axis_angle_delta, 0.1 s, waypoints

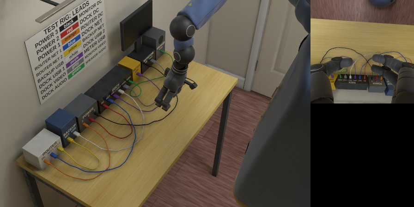R 608 -253 206, 21 1 -98, 0 100 1, 47, tips 0 -36 159, 15 34 160, -15 34 160. Base. Camera -13 810 1370, 39 -61 -69, -84 -55 0

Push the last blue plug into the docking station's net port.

position: -1.0 0.0 -0.5; rotation: 0.09 1.00 -0.03 1.9; gripper: 4.7; thumb: 0.0 0.1 0.0; index: 0.0 0.0 0.0; middle: 0.0 0.0 0.0
base: 0.0 0.0 0.0
